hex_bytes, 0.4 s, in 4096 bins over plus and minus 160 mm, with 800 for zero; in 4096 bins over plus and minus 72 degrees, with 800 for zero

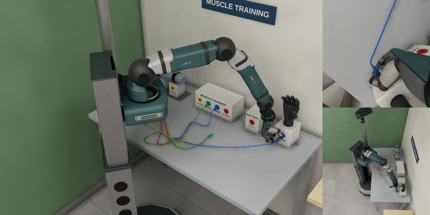R 502 1176 1388, 71 64 -28, -50 75 44, 3, tips 18 33 107, 18 58 107, 7 45 63. Base. Camera 1228, -3 56 83, 100 6 0

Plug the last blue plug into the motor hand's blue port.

7E07FE80D800800800FFF800800800800800800800800800800800800
